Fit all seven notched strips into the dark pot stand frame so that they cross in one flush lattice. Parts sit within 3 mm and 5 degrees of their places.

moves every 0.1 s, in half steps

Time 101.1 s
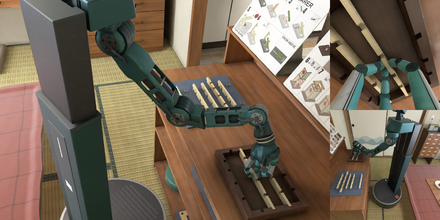C540 R595730443494600499431496572007t500492652i516510653m493504653e523685473

R498494500t500498499i501501499m498501499
R498480500t500492500i505503499m492505499
R500464506t500483501i510506500m485509500
R501456536500502502500t500481500m483510499
R501456574500502506500t500490501i505503501m490506501
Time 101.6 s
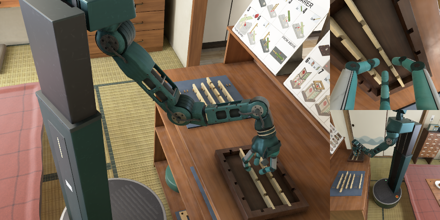C540 R594723448493600499431496573038t500474652i525515653m478513652e524684474

R500464610498500508500i499500500m497502501
R498472626498500506500t500502501i497498500
R494480634498502506500
R492484636
R488488636500500504500
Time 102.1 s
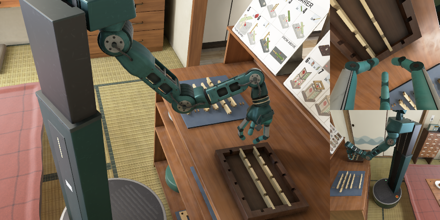C540 R593717481489599498432494573036t500474653i523513653m477513653e527684490

R484492634
R482496636500500502500
R480500636500500500500
R478502634500498498500
R476502634
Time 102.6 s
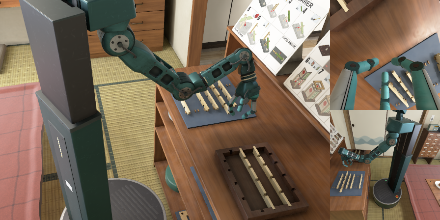C540 R588717516489599497432495573036t500474653i523513653m477513653e525682507

R474504634502498496500
R470506632502498494500
R466512632502496492500
R464518631504496492500
R462522629504496490500
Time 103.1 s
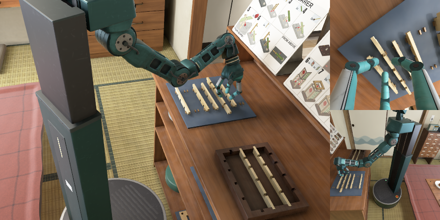C540 R580720550495600498430498571036t500474653i523513653m477513653e520679524

R464524619504496490500
R473524586504496492500
R485522546
R494512516
R498504504
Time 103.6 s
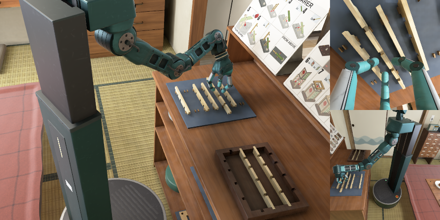C540 R575724566500600500428500569036t500474653i523513653m477513653e515677533

hold
hold
R500514500500498498500t500503500i497498500m503498500
R500528498t500505500i495497500m505497500
R500530498t500505500
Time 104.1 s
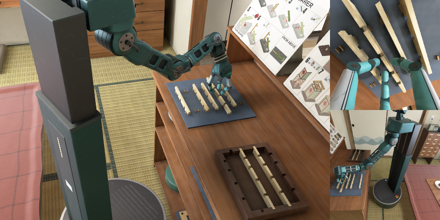C540 R575728566501600500427500569029t500478653i520511653m480511653e515678533

R502520500t500505500i495497500m505497500
R502510500t500505500i495497500m505497500
R504502502t500505500i495497500m505497500
Rt500505500i495497500m505497500
Rt500505500i495497500m505497500
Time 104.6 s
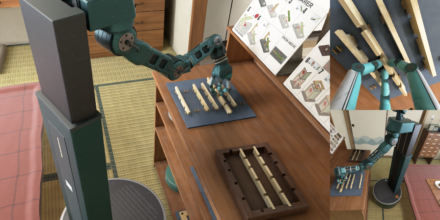C540 R576730566500600500427500569015t500485653i514508653m487508653e515677533

Rt500505500i499500500m505497500
Rt500506500m506497499
Rt500506499m506496499
Rt500501499m506496499
Rt500505498i491495496m506497497
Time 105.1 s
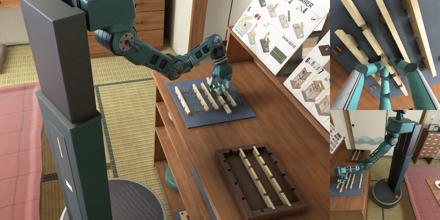C540 R576730566501600500427500569008t500490653i516509654m493504653e515677533

Rt500513493i479488488m516491489
Rt500522487i470483479m525485479
Rt500523485i467481475m528484475
hold
Rm527484477
R500496500
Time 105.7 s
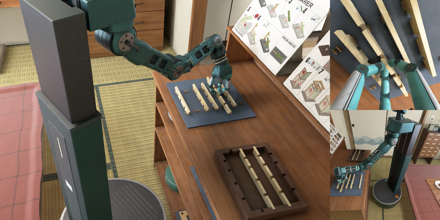C540 R576730566500600500427500569003t500494651i514508653m494503651e515677533

R500482500
R502464496
R506450478
R511448452498502504500
R519458412496504506500
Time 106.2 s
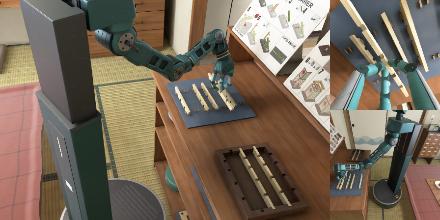C540 R577721562500600500428500569003t500494651i514508653m494503651e516678531

R526468380496504506500
R526480362496502506500
R524484360496502504500
R520488358496502502500
R518492358498502502500
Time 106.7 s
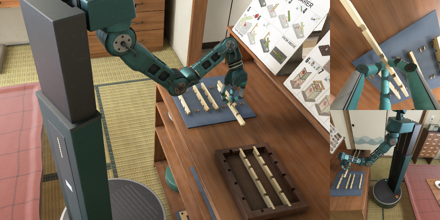C540 R583715528496600497430499571003t500494651i514508653m494503651e519685514

R516496358498502500500
R514498358500502498500
R510500358500502496500
R508502356500500494500
R504504356502500492500
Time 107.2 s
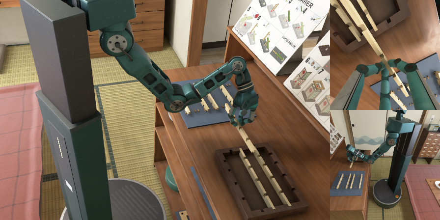C540 R586715490498600498430500572003t500494651i514508653m494503651e518690496

R502506358502500492500
R498508358504502490500
R496512358504502488500
R492516358506500486500
R490518368506500486500
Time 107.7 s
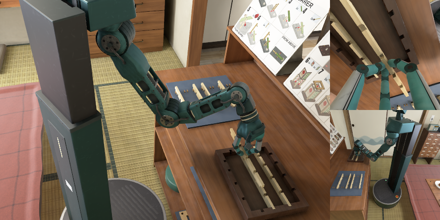C540 R586717454507600502431504572003t500494651i514508653m494503651e513693478

R491522408504500488500
R495522454
R500514486
R500506498
hold
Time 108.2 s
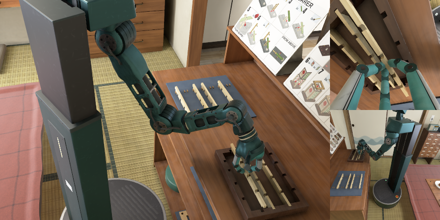C540 R585721441512599504431506572003t500494651i514508653m494503651e510695472

hold
hold
R500504500500502500500
R500508500500502502500
R500510498500502502500
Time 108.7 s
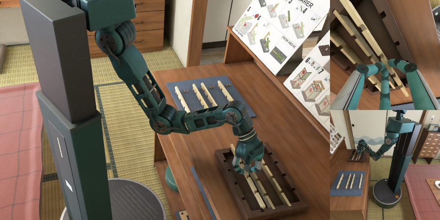C540 R584723441512599504432505573003t500494651i514508653m494503651e510695472

R502506496
R500504496
R500502496
R500506500498500500500
R500510500496500500500
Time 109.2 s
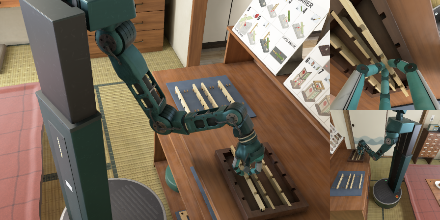C540 R585724440512599503432506573003t500494651i514508653m494503651e509695472

R500512502
R500510502498500498500
R500510502498500498500
R498510502
R498506500
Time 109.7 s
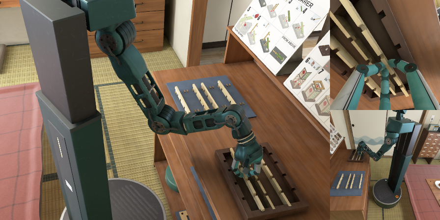C540 R584727440512599501432508573003t500494651i514508653m495503651e508696473

R496502498
R494502498
hold
R496504500498500506500
R498506500498500512500
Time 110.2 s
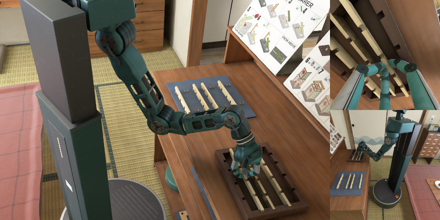C540 R584727440512599501432508573003t500494651i514508653m494503651e508696474

R500508500496500516500
R502512502496500518500
R502514502496500516500
R502512500496500514500
hold
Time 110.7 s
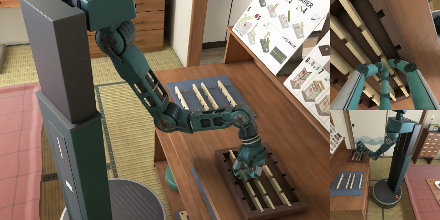C540 R584730440498600498432500573003t500494651i514508653m495503651e513693473

R500502500
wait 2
R500500500t500519487i470483478m524486479
R500498500t500505494i483490488m510494490
Rt500488500i500500497m492505499
R500496500t500485501i508505499m483510501
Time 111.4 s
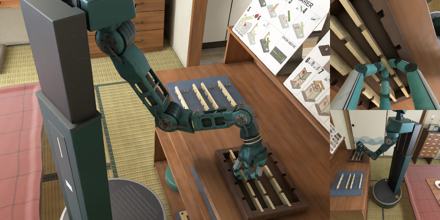C540 R584730440497600497432500573004t500493650i514508653m494503650e514692473

Rt500480503i509505500m482511503
R500494500i509505501m484509503
R500480500t500494501i504502501m495503501
R500466506500498500500t500500501i501500500
R497458536500492502500t500501500i499499500m502499500
